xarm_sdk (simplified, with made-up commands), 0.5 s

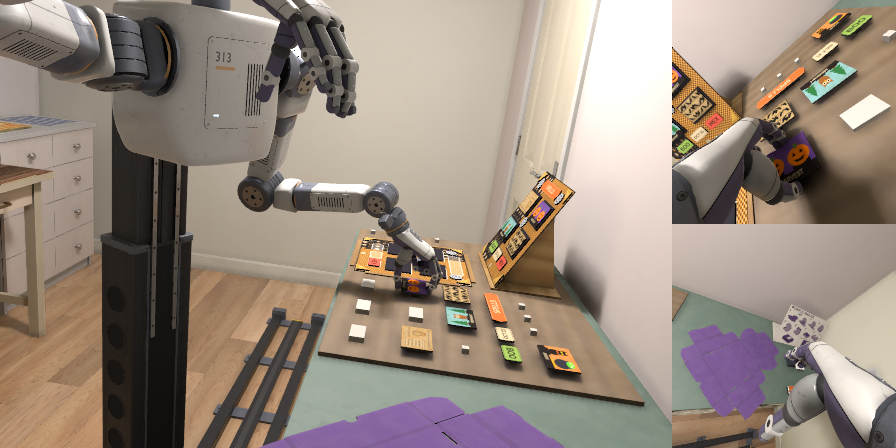R 478 -261 478, 0 0 -100, 100 0 0, 96, tips 15 -12 123, 21 106 124, 4 106 125, -13 107 122, -28 104 102. L 347 408 32, 0 0 -100, -89 -46 0, 57, tips 15 -10 125, 24 -82 125, 6 -82 126, -10 -40 66, -21 -39 60. Base. Camera 884 -794 517, -52 81 -26, 82 56 10
right.set_servo_cartesian([477.9, -260.6, 478.5, -180.0, 0.0, 89.9])
right.set_gripper_position(850)
right.move_thumb(15.0, -12.1, 123.1)
right.move_index(21.1, 105.7, 124.2)
right.move_middle(4.0, 106.3, 125.3)
right.move_ring(-12.5, 106.7, 121.6)
right.move_little(-28.1, 104.4, 102.2)
left.set_servo_cartesian([347.3, 407.6, 31.8, 179.9, -0.1, -62.8])
left.set_gripper_position(506)
left.move_thumb(15.0, -10.0, 124.6)
left.move_index(24.1, -81.9, 125.2)
left.move_middle(6.1, -82.3, 125.6)
left.move_ring(-9.7, -40.2, 65.8)
left.move_little(-21.2, -38.8, 59.6)
base.move(0.0, 0.0, 0.0)

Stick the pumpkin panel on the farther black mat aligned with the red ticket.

right.set_servo_cartesian([478.1, -260.6, 478.5, -180.0, -0.1, 89.9])
right.move_thumb(14.9, -12.0, 123.1)
left.set_servo_cartesian([347.3, 407.6, 28.5, 179.9, -0.1, -62.8])
left.set_gripper_position(470)
left.move_thumb(15.0, -12.5, 124.6)
left.move_index(24.0, -80.2, 125.2)
left.move_middle(6.1, -80.7, 125.7)
left.move_ring(-9.7, -40.2, 63.8)
left.move_little(-21.2, -39.8, 57.6)
base.move(0.0, 0.2, 0.0)
